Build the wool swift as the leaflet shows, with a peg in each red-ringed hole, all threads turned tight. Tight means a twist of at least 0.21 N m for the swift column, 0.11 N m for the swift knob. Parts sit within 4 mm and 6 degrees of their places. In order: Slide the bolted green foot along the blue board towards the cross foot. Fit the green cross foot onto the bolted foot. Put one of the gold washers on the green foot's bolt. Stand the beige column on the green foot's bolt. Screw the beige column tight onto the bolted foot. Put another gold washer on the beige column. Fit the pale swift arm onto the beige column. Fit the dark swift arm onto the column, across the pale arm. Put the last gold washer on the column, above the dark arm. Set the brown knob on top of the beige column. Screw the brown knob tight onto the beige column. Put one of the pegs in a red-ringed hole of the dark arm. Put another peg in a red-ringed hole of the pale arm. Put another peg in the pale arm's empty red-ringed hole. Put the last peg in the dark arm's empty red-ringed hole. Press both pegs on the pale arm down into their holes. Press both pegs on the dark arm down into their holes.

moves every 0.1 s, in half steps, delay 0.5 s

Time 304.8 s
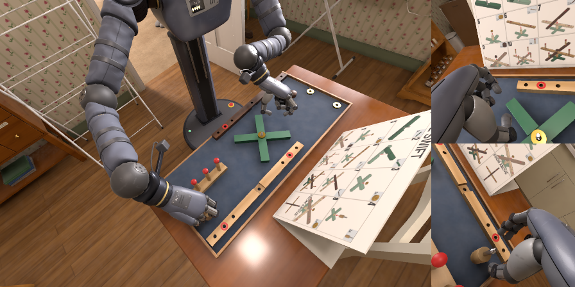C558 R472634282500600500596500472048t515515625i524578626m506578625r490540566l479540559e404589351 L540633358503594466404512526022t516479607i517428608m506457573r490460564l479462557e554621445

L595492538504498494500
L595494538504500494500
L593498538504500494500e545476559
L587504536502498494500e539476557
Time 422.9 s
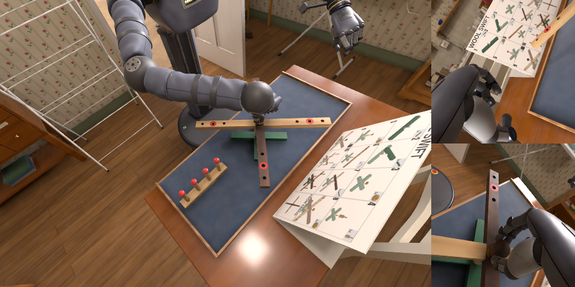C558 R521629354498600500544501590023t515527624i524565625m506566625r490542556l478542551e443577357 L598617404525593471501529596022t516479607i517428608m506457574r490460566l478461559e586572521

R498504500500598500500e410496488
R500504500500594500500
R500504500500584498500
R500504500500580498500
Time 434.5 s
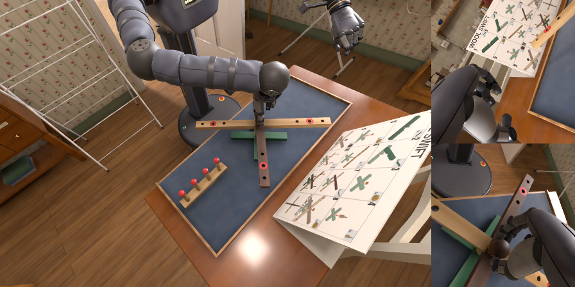C558 R521630354499598479504521598028t515525625i524568626m506569625r490540566l478539560e450567358 L598617404525593471501529596022t516479607i517428608m506457574r490460566l478461559e586571521

R502502498500600500500t502513497r500500497l501500498
R502502498500606500500i498492498r500500497l500500498
R502502496500608500500r500500497l500500498
R500502496500604500500e456476491
R500502496500598500500t503513497r500500497l500501498
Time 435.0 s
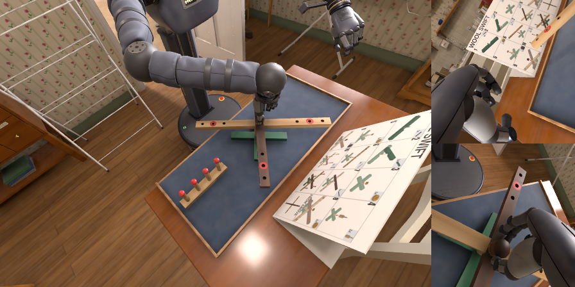C558 R521630353495598479524521595026t514526624i524567625m506568624r490540564l479539557e447568357 L598617404525593471501529596022t516479607i517428608m506457574r490460566l478461559e586571521

R500502496500594500500
R498502496500592500500
R498502496500592500500i499491498r499501499l500501499
R498502498500596500500
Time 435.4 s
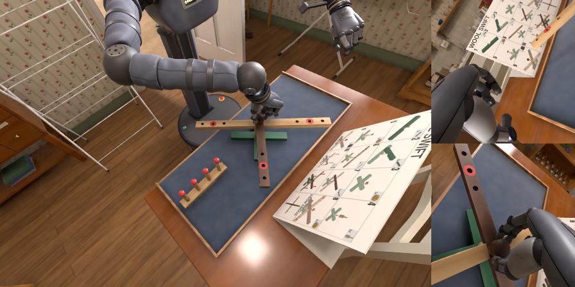C558 R522630353481598489583522551026t514527624i524567625m506567624r490540560l479539554e435566354 L598617404525593471501529596022t516479607i517428608m506457574r490460566l478461559e586571521

R496502498500600502500
R496502498500604502500r500501499l500501499
R496502498500608502500
R496502498500608502500
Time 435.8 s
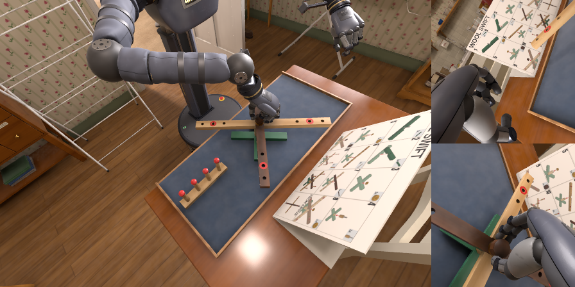C558 R522630353479598504597521485026t515527624i524567625m506567624r491540558l479540552e430561353 L598617404525593471501529596022t516479607i517428608m506457574r490460566l478461559e586571521

R496502498500608502500t501512497r500502499e558510513
R496502500500610500500
R496502500500610500500e556512517
R496502500500608502500
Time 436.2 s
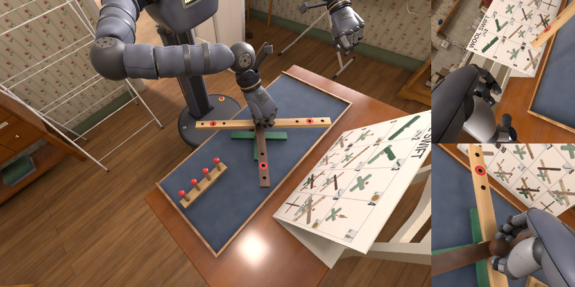C558 R522630353487598517561521424025t515527624i525567625m506567624r490541557l478541552e434561353 L598617404525593472501529596022t516479607i517428608m506457574r490460566l478461559e586571521

R496502502502604502500
R496502502502590500500
R496502502500568500500e524510512
R498502502500536500500
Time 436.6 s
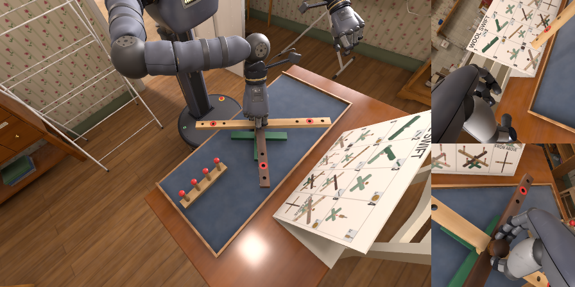C558 R522630353504598521486521403025t515526624i524567625m506567624r490543556l478542551e444564356 L598617404525593471501529596022t516479607i517428608m506457574r490460566l478461559e586571521

hold
hold
R498500500t502510498i499495499m500498500
R498498500500494500500t500503500i500498500m500499500
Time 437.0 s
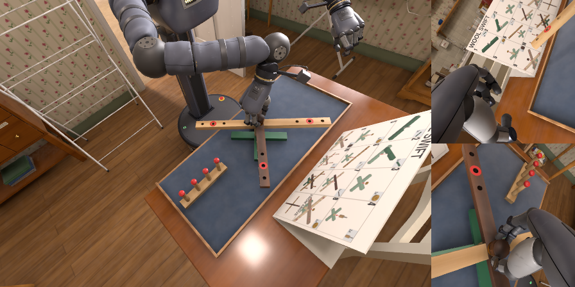C558 R521630353517598513423521439025t515526624i524566625m506566624r490543556l478542551e454568360 L598617404525593471501529596022t516479607i517428608m506457574r490460566l478461559e586571521

R500498500500472500500t500499500i500501500m500501500
R502498500500446500500t500498500i500502500m500502500
R502498498500418500500t499497500i500503500m500504500
R502500498500400500500t500497500i500503500m500504500e456476481
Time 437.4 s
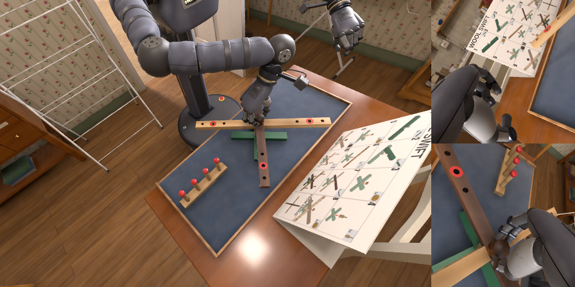C558 R521630353518598510414521453025t515526624i524566625m506566624r490543556l478542551e456568360 L598617404525593471501529596022t516479607i517428608m506457574r490460566l478461559e586571521

R502500498500394500500i500504500r500499501l500500501
R504498500500394500500i499503500r500498504l500498504
R504500500500394500500m500501501r500499503l500499503e448484485
R502500502500392500500r500498506l501498505
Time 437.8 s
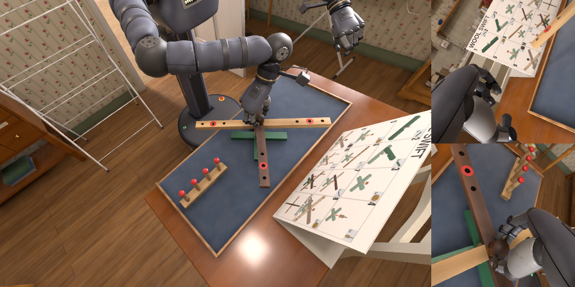C558 R521630353514598514431520431030t515523624i525569626m506568625r490543556l478542551e452566359 L598617404525593471501529596022t516479607i517428608m506457574r490460566l478461559e586571521

R502498502502392500500m501501501r500500504l500500503
R502500502502394500500r500500504l500500503e454494493
R502500502500396498500m500501500r500500502l500500502 Le500502500
R500502502500398498500r500500502e476494496
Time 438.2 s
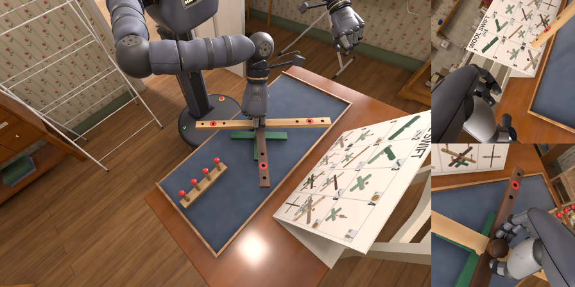C558 R521630353501598520491520402036t515521624i524573626m506571625r490542557l478541552e444563355 L598617404525593471501529596022t516479607i517428608m506457574r490460566l478461559e586571521

R500500502502402500500
R502496500500408500500r500499501l501500501
R500502502500410500500r500499501e504512502
R500500504500408500500 Le500504500
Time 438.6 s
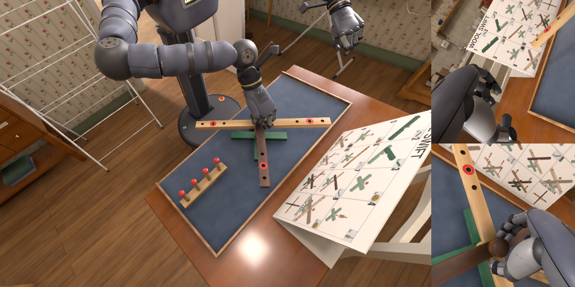C558 R521630353485598515564521426037t515521624i524573626m506572626r490541563l478540557e434561353 L598617404525593471501529596022t516479607i517428608m506457574r490460566l478461559e586570521

R500500502500404500500l500499501e528516504
R498502502500398500500
R500496502500394500500
R496500504500392500500
